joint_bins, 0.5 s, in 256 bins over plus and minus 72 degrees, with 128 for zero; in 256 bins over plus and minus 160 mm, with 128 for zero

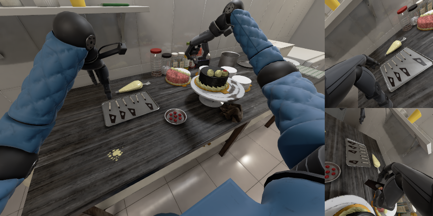R joints 93 54 -45 58 86 -90 -45, 627 -477 265, 10 -8 -99, 71 70 2, 11, tips 17 26 108, 26 64 110, 6 44 68, -13 41 61. L joints 81 -7 -43 82 21 -113 48, 596 -28 242, 0 0 -100, -100 0 0, 96, tips 17 13 122, 29 -106 123, 6 -107 125, -18 -107 121. Torso joints 294. Camera 157 -41 483, 66 -34 -67, -46 -89 0

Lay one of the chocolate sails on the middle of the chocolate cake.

130 134 131 106 123 130 110 22 129 128 128 128 128 128 128 128 128 128 128 128 128 128 128 128 128 128 128 255 128 128 128 128 128 128 128 128 128 128 128 128 128
